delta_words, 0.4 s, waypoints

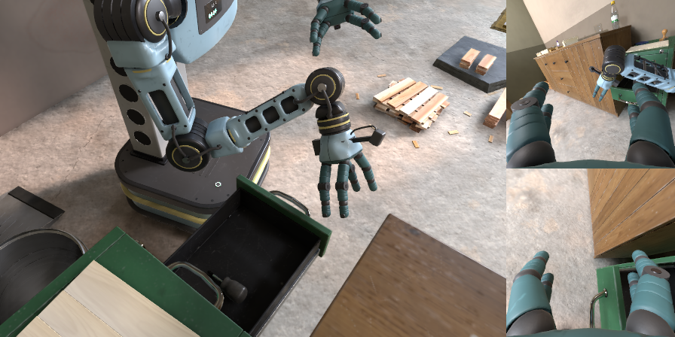R 196 596 427, 27 76 -60, -63 -33 -70, 112, tips 19 -66 131, 19 66 131, -19 66 131, -19 -66 131. L 200 430 733, 9 7 -99, -96 29 -6, 112, tips 19 66 131, 19 -66 131, -19 -66 131, -19 66 131. Camera 1135, 1 77 64, 100 -1 0

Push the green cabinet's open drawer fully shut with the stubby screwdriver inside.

R left 13 down 69 away 55 tipnear 5 cw 14 tipleft 6t500500500i500500500m500500500r500500500 L right 0 tipaway 0
